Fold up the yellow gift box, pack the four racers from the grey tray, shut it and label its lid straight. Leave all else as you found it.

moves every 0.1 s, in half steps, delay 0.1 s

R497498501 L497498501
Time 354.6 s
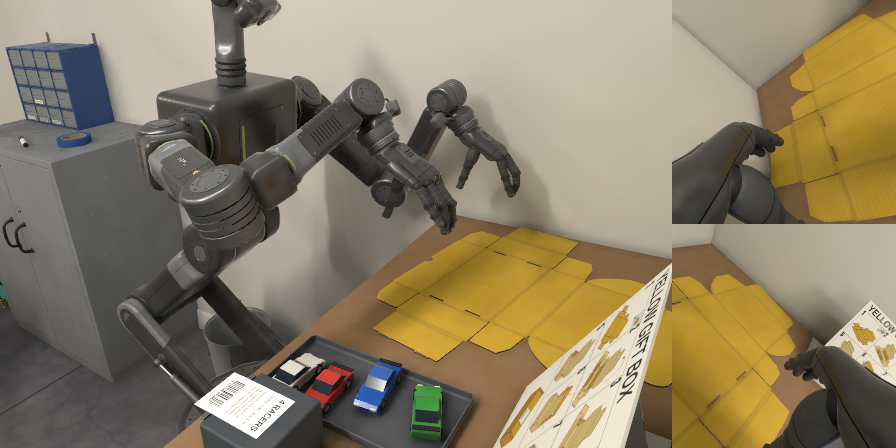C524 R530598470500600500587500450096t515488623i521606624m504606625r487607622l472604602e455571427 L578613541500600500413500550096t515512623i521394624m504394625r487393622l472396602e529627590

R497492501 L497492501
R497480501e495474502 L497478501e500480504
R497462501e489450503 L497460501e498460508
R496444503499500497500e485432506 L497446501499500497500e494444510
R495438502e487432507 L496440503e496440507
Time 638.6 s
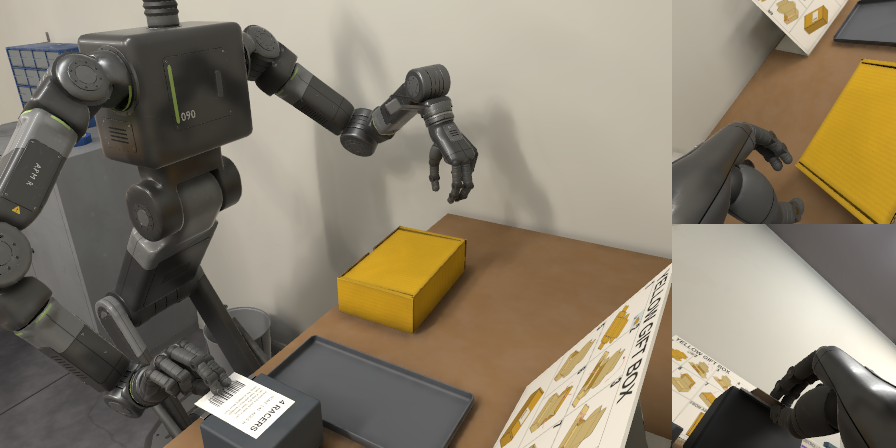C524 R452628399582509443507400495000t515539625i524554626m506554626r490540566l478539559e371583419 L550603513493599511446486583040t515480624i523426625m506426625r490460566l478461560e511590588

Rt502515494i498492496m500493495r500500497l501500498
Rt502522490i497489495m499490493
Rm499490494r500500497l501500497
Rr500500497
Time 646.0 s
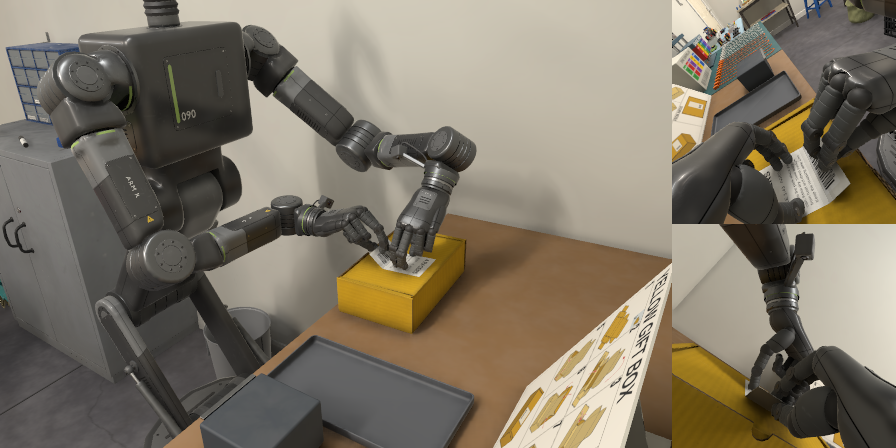C524 R515623491567561458551421467000t515542624i524552625m507552625r490543556l478541551e416609461 L527624484488599505553502585040t515481624i523426625m506426625r490460566l478461560e509591563

R498494499498500499500t501500500i500499500m500499500
R499494497t500499500i500501500m500501500
R501494498497500496500t500499500i500502500m500502500 Lt499499500
R501494498t500499500i500503500m500503500 Lm500498502
R501494498497500496500t500498500i500503500m500503500
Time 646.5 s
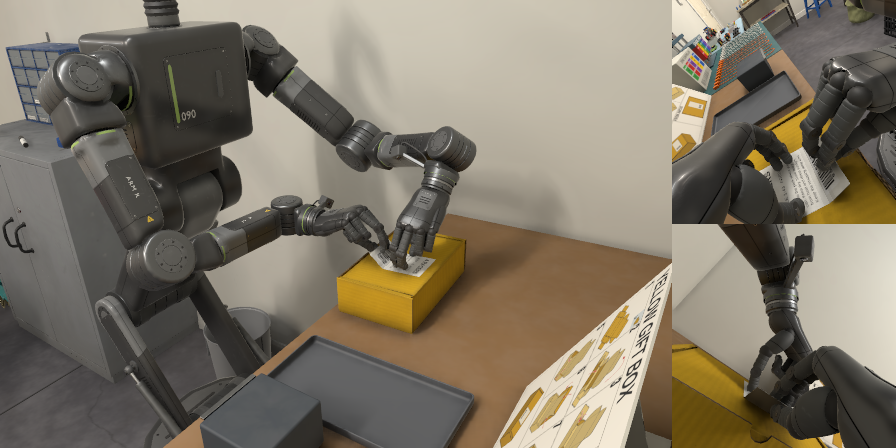C524 R515622491568560457551420468000t516539624i524553625m507553625r490543556l478541551e416609461 L527624484488599505553502585040t516481624i523426625m506426625r490460566l478461560e509591563

R501494498t500494500i500506500m500506500r500498504l500500502
R502494497497500496500t500493499l500499503
R502496497504500505500t500494499r500498507l501498506
R503496495513500518500 Lt498499501m499497502
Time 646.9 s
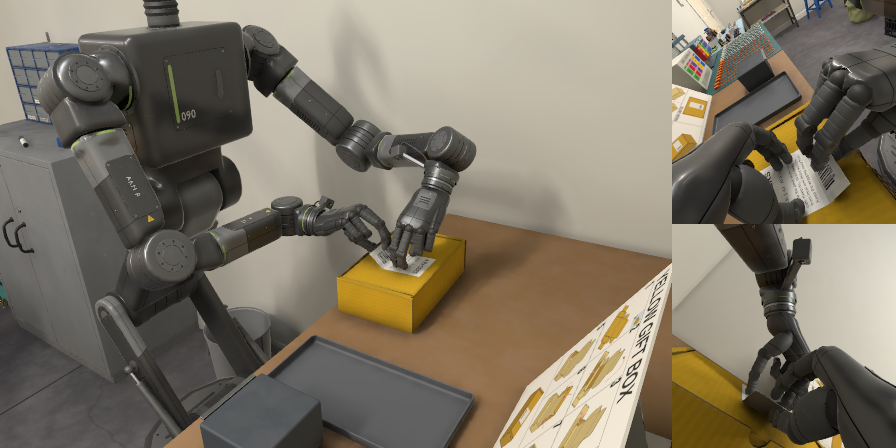C524 R516622491569558457549419469008t515535625i524557625m507558625r490542558l478541552e417609461 L527624483488599505553503585040t516481624i523426625m506427625r490460566l478461560e509592563

R506498494519500531500t499498500l500500503e509496496
R506498494523500538500t499500500r500500502l500500502e514494496 Lt498498500m499496502
R508498493524500539500m499500500r500500502l500500502e516492500
R508498493524500539500t499501500r500500502e519492504 Lm500496501
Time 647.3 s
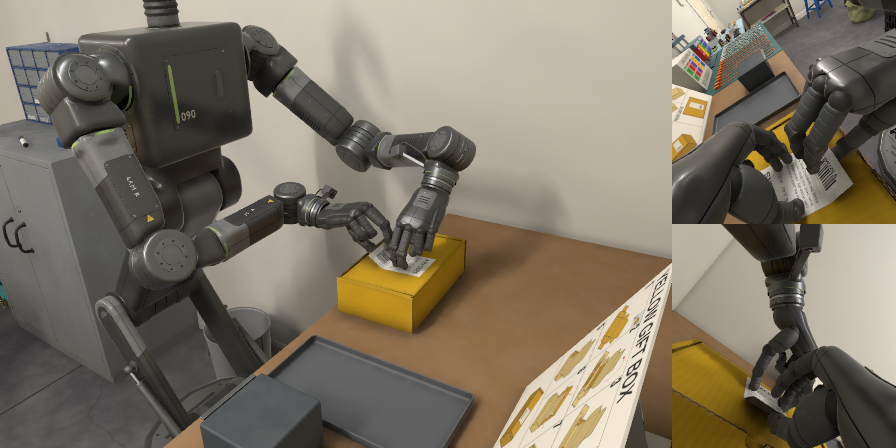C524 R516622490561570462559428463015t515530624i524560625m507560625r490541563l479540557e418608460 L527624484488599505553503585040t515481625i523426625m506427625r490460566l478461560e509592563

R506500494520500530500
R503502495511500517500t499502500
Rt500502501 Lm501496502
hold
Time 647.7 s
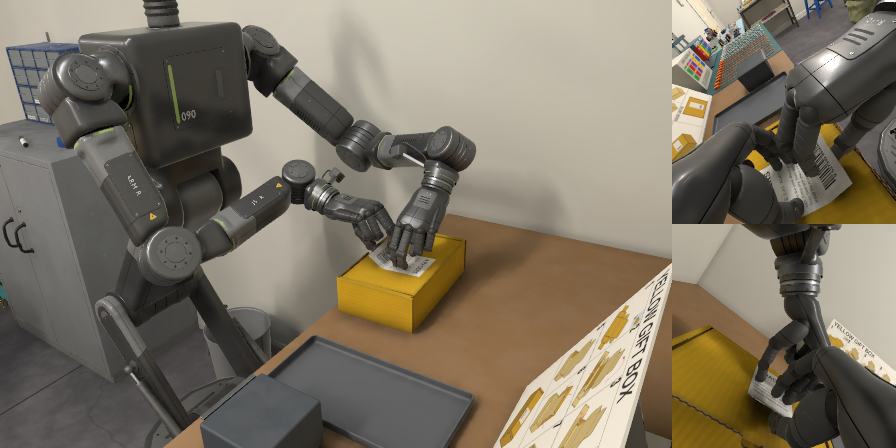C524 R517622490543586473573449454014t515531624i524560625m506560625r490541565l479539559e421607461 L527624484488599505553503585040t515481624i523426625m506426625r490460566l478461560e509592563

hold
R492500502497500496500t500502500
R482500508497500494500
R473500515497500494500 Lm500495502
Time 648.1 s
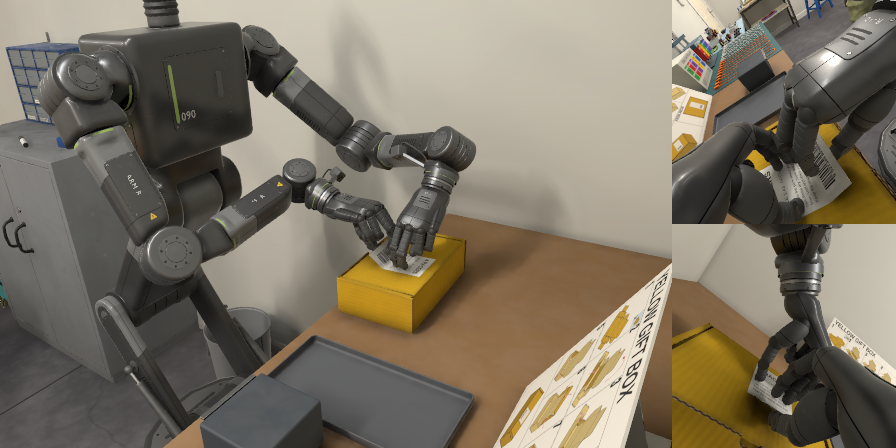C524 R516622490542586473573450454013t515532625i524560625m506560625r490541566l479539559e421607461 L527624484488599505553503585040t515481624i523426625m507426625r490460566l478461560e509592563

R474498513497500494500
R483498509
hold
hold
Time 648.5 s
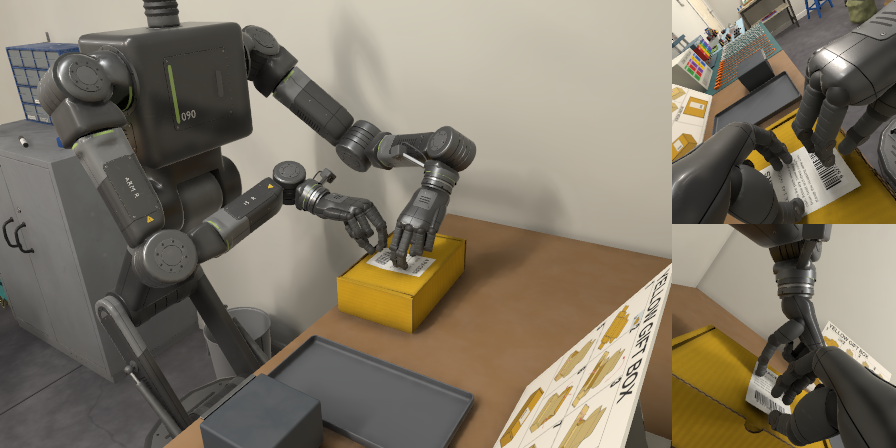C524 R512622493546584471571446455012t515533625i524560625m506560625r490541566l479539559e418609461 L527624484488599505553503585040t515481624i523426625m506426625r490460566l478461560e509592563

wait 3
R502502497 Lm500494502
hold
hold
Lt498499500
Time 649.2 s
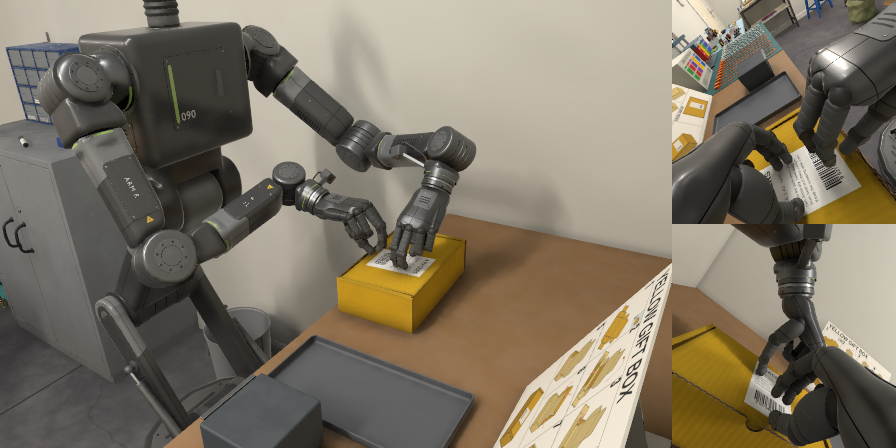C524 R512623493546584471571446455012t515533625i524560625m506560625r490541566l479539559e418609461 L527624484488599505553503585040t515481624i523426625m506426625r490460566l478461560e509592563

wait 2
R473484503497500494500t500495500i500506500m500505500 L495504502494500490500
R446468502492500489500t500490500i500511500m500511500e471506482 L495494502487500479500
R426464482492500486500t500485500i500516500m500516500e453504460 L505486496483500472500
R427470450493500487500t500483500i500517500m500517500e442496440 L516482488486500476500t499501500
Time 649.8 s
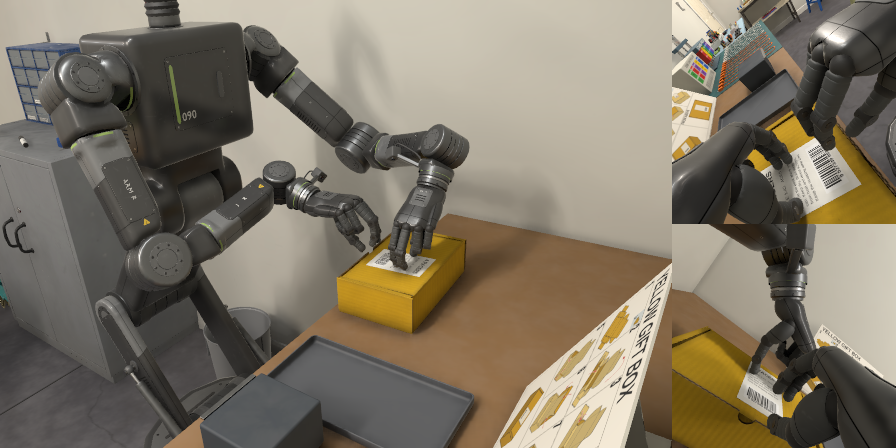C524 R507619493549581469569441457026t515527625i524567625m506567625r490541566l479539559e415610460 L527624484496600499553503584041t514480624i523426625m506422627r490460566l478461560e508593566

R427476430494500490500t500482500i500518500m500518500e430490429 L524490481492500486500t501501500m500503499
R425476424494500490500t500486500i500514500m500514500e424484426 L524506481m500505498
R426478427493500492500e423480429 L517520486
R428478428493500492500e422474431 L505522496
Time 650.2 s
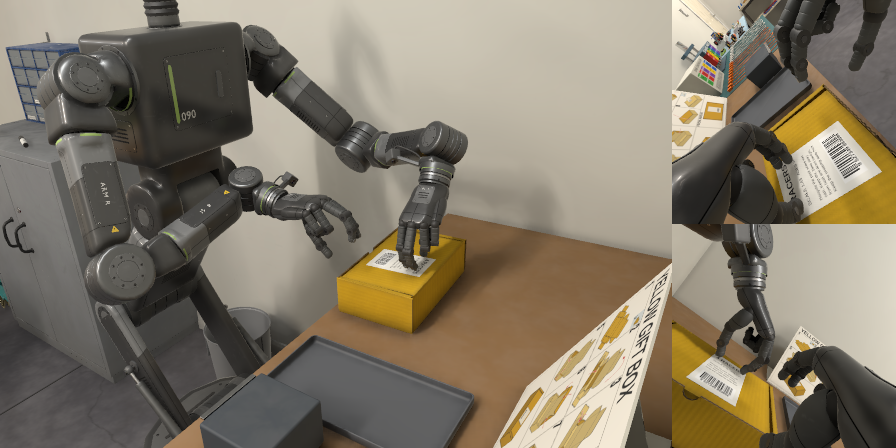C524 R493614481555576466564435459066t515507625i524588626m506588625r490541566l479539559e403608448 L532623480504600494554503584041t514480624i523426625m506424626r490460566l478461560e508593566

R428476428494502490500e419466432 L492498507
R434478434494502490500 L478484515
R456486452 L463486525t501500500
L453498531
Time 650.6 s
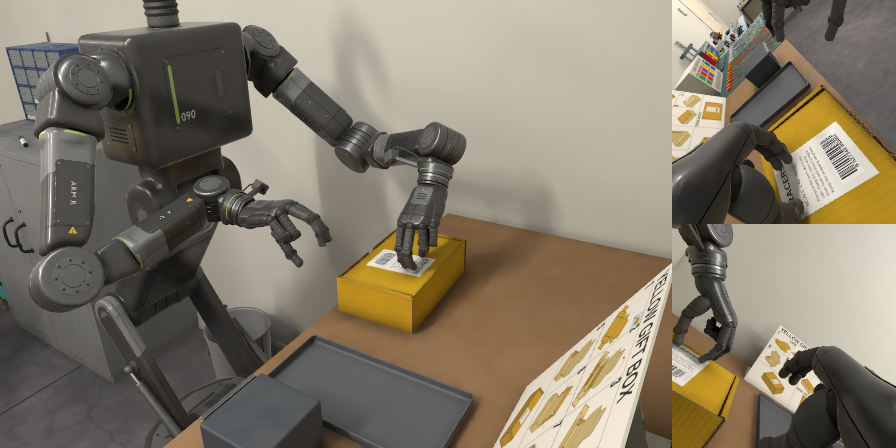C524 R480610467559571462560430462070t515505625i524590625m506590625r490541566l479539559e388602435 L530623482504600495554502584040t514481624i523426625m506425625r490460566l478461560e508593567

L463520525
L481524514
L486502508
L479484513
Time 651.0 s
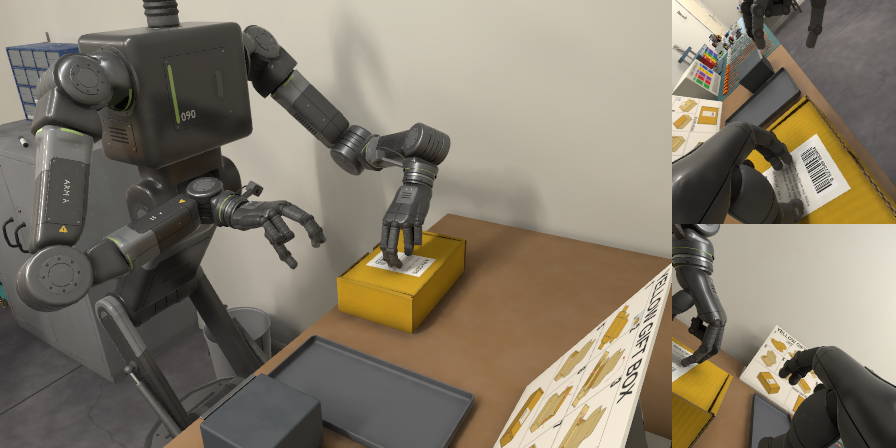C524 R479610466560571462560429462070t515505625i524590625m506590625r490541566l479539559e384601433 L524624485505600494553503584040t514481624i523426625m506425625r490460566l478461560e505597573

L465486522
L458498527
L465518522
L483526511e479516513
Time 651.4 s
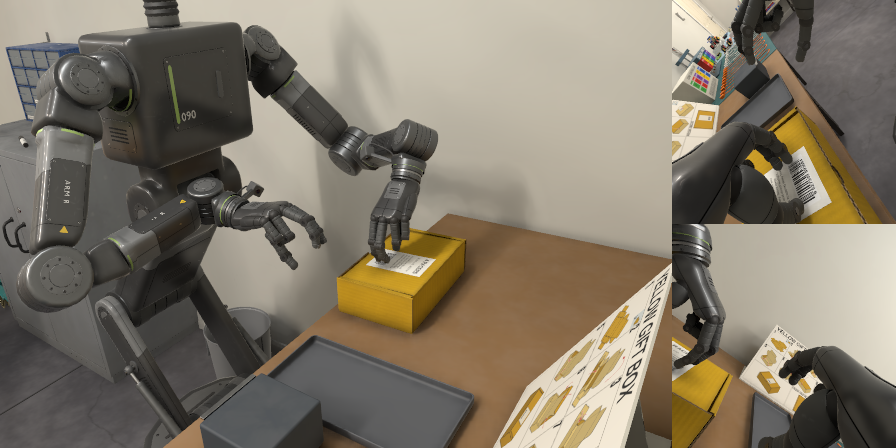C524 R479610466559571462560430462070t515505625i524590625m506590625r490541566l479539559e385601433 L518624489504600494554503584040t515481624i523426625m506425625r490460566l478461560e504599577

L496522503
hold
hold
Lt502500501
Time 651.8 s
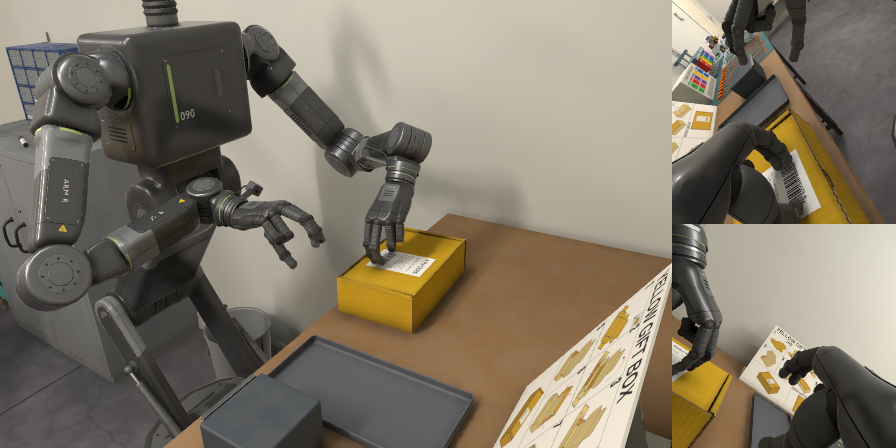C524 R479610466560571462560429462070t515505625i524590625m506590625r490541566l479539559e384600433 L517625490505600494553502584040t514481624i523426625m506425625r490460566l478461560e502600578

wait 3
Lt502500501
hold
hold
L500486504499498502500t503507500i500494500m500494500
L500456512498494503500t503514500i500488500m500489500
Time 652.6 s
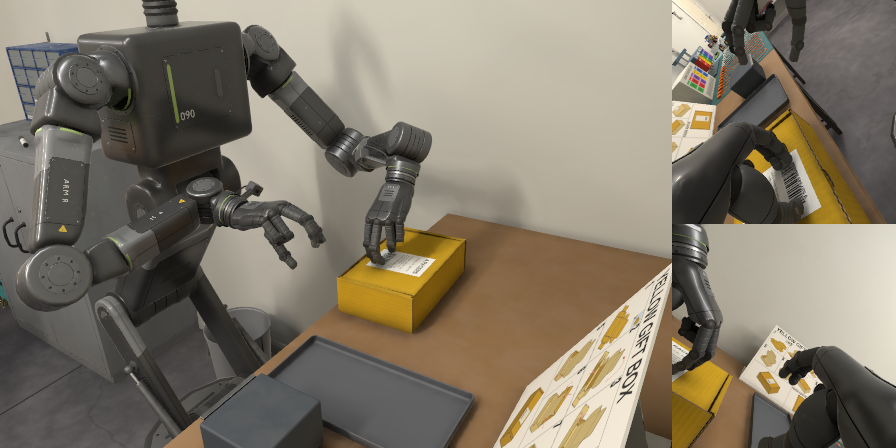C524 R479610466559571462560429462070t515505625i524590625m506590625r490541566l479539559e384600433 L517625490505600495553501585040t514481625i523426625m506425625r490460566l478461560e502600578

R503498499 L500438525495484504500t502518500i500486500m500486500
L499442543494474506500t499510500m500491500
L495454554496466507500
L495458559496464507500t498499500
